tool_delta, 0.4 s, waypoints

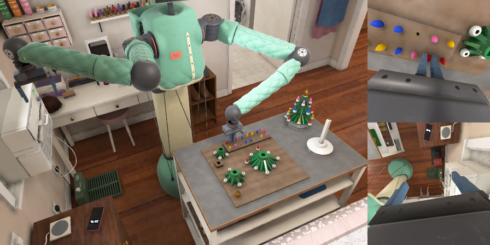R -666 584 931, 0 100 0, -88 0 -47, 110. L 193 1139 1141, 0 100 0, -92 0 -38, 10. Base. Camera 1977, -6 65 76, 100 9 0

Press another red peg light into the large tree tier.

R500500500500500500500 L516490447500500500490 B500500500
